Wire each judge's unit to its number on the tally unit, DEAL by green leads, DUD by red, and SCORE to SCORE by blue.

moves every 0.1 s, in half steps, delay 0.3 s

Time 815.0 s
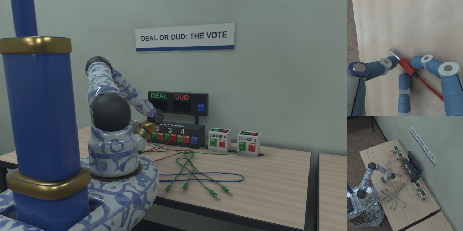C512 R442623542441578477572563528022t500479647i516507645m483507645e430519523

Rt500510496i491498496m509499497
Ri491499497m509499497
R499506498
hold
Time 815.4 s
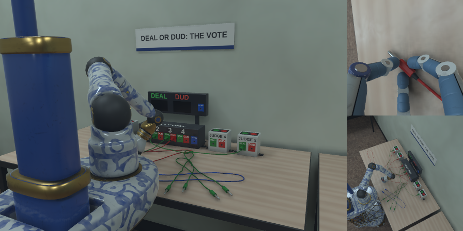C512 R441624542441578477572563528015t500483646i513504644m486504644e430519523

R500508500
R500506500
R500498500
R500486500
R500468500i492498496m508498496
R502456499t500501499i491496495m509497495
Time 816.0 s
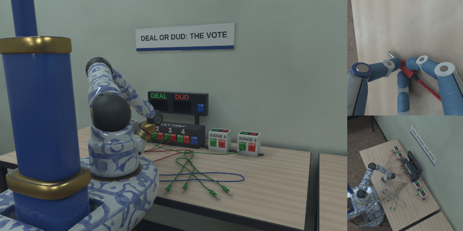C512 R441624542441577477572563528012t500486645i512504644m487504644e430519523

R502470499i490496495m510497495
Ri490497495
Rt500501500
hold
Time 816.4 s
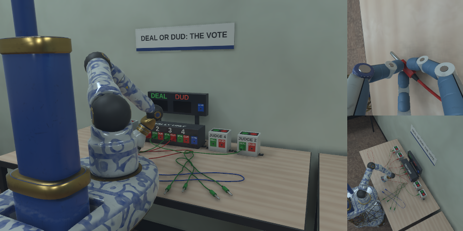C512 R441617542441578477572563528009t500489643i512504644m487504644e430513521

R500494500
R504472499500496500500i489498494m511498495e495488493
R513450501500488500500t500502499e496480491
R544452504501468497500i488498494
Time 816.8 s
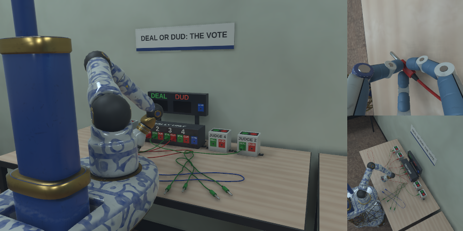C512 R441617542441578477572563528009t500488644i512504644m487504644e430513521

R572468506502450496500
R587482506502440496500t500501500m512498495
R588492504502434496500e529530521
R588496504503432498500e523532518
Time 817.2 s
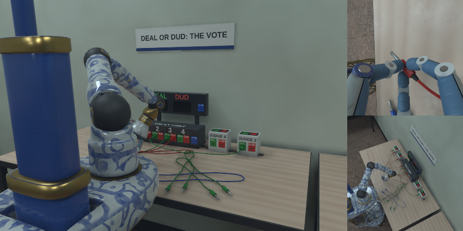C512 R450607543449579466565561544009t500489644i512504644m487504644e432511521

R586498504503430498500i488499494m512498494e514526512
R583500503505428497500
R580500503505428497500
R580498503503426498500
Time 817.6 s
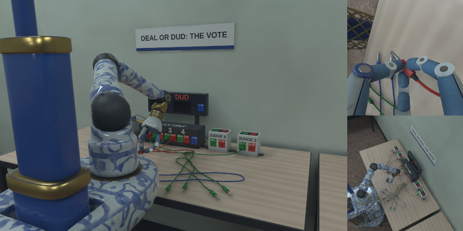C512 R470606543472581448536559572009t500489644i512504644m487504644e437517525

R577500502504424499500m513498494e488498496
R576500501504424499500e483492493
R576500501504424499500t499500500e483482490
R576500501504424499500i487499494e484476487
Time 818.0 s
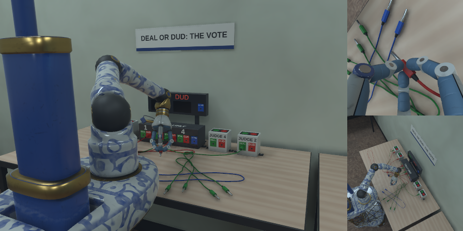C512 R486606544499583444499556583009t500489644i512504644m487504644e438517525

R573500500503424501500e487472485
R573500500501422497500
R575500499499422496500
R574500497496424491500
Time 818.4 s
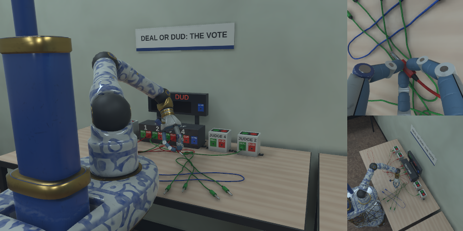C512 R506606544531585456449553568009t500489644i512504644m487505644e436513523

R574502497493428483500m514499493
R572504499489442466500t500499500e457544508
R573504500487454450500
R576504501491450452500
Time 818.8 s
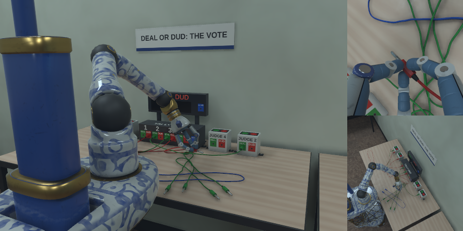C512 R523606545555581478425559530009t500489644i512504644m487505644e436508520

R579502498499440467500
R584502495503432486500i486499493
R583502493501430502500
R588502493497430509500t500505498i491497496m509497496
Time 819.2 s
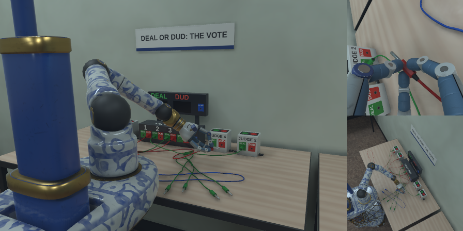C512 R541606546581559501441581499010t500488644i512505644m488505644e427523524

R589500494495430513500
R593500497494432516500t500504498
R597502499493432515500t500501499i490497495m510497495
R594512505492436513500m511498495
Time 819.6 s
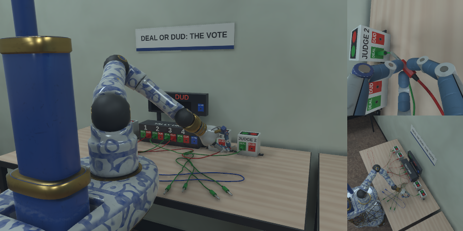C512 R559607546568563538446577467008t500490643i512504644m487504644e455515526

R582524516491446511500
R561536528493464507500
R537538535498484504500
R514524524m512500494
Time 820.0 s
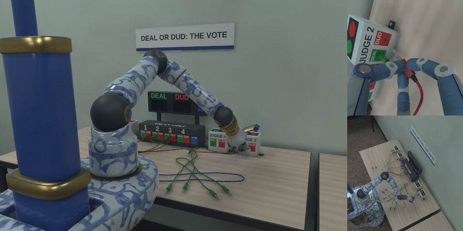C512 R578610549539572558461570440008t500490643i511505644m487504644e489516519

R503508508m513500494
hold
hold
R500500500
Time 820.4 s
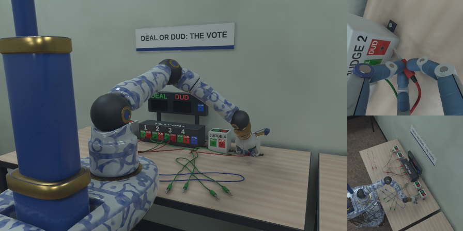C512 R583616554534573559464568436008t500491642i511505644m487504644e496522518

Rm513501494
R500500500500498500500
Rt500500501
R499498503503494498500
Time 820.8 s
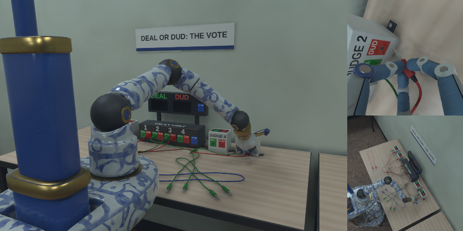C512 R583616554534573559464568437008t500491642i511505644m487504644e496522518

R498498504506486498500i490497495m514501494
R498498504508482497500
R499498503508482497500
R498498504506488498500
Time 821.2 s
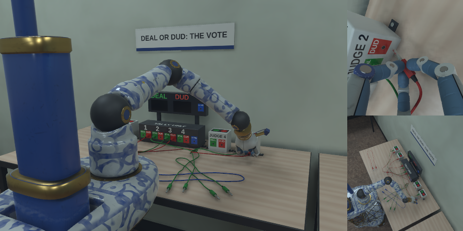C512 R582615555531571563468570436008t500491643i511505644m487504644e497523517

hold
hold
hold
R503500508497500492500t500499500
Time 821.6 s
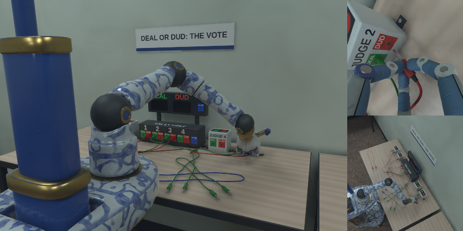C512 R582615556527568568474573437008t500491643i511505644m487505644e500524516

R504500517493500486500
R505500518490502482500
R506498515493502483500
R507498514495500489500
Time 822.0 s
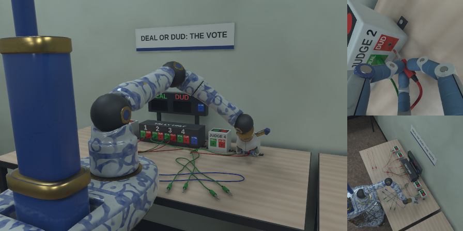C512 R583615558530569566478573435008t500490643i511505644m487505644e498525517

R506498515t500502499i491497496m509497496
R506500513
R504500509
Rm511499495
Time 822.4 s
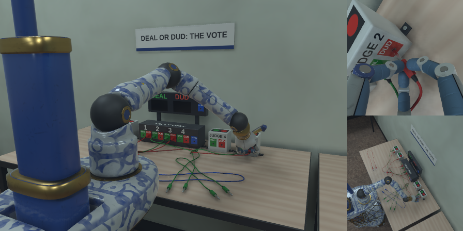C512 R584615561536568563483572432008t500490643i511505644m487505644e495526519

hold
hold
R504500502507500514500t500506497i486494492m516496491
R507500503515500529500t500507496i485493490m518495490
R509500503517500532500i484492490
